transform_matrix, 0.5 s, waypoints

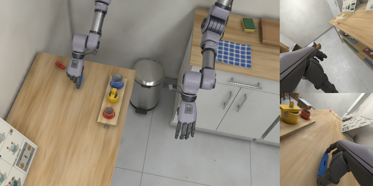R 305 -477 21, 0 0 -100, 99 -13 0, 47, tips 14 4 124, 24 87 126, 5 44 71, -11 40 63, -27 38 57. L 622 29 202, 0 0 -100, -100 0 0, 96, tips 15 12 123, 26 -105 124, 5 -106 125, -16 -106 122, -40 -102 103. Base. Camera 1366 -219 1452, -58 4 -81, -6 99 10
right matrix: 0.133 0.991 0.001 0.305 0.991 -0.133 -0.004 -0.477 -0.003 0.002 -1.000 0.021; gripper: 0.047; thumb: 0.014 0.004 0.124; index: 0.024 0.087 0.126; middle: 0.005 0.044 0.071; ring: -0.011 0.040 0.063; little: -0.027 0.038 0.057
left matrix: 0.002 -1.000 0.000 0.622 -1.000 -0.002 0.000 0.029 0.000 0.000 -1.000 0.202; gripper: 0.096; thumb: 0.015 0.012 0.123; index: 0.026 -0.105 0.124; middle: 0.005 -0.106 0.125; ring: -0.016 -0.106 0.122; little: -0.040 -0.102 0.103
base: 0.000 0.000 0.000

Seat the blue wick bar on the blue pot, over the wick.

right matrix: 0.163 0.987 -0.001 0.303 0.987 -0.163 -0.007 -0.432 -0.007 0.001 -1.000 0.104; gripper: 0.032; thumb: 0.015 0.016 0.124; index: 0.023 0.074 0.126; middle: 0.005 0.044 0.065; ring: -0.011 0.041 0.057; little: -0.027 0.039 0.053
left matrix: 0.002 -1.000 0.000 0.621 -1.000 -0.002 0.000 0.029 0.000 0.000 -1.000 0.202
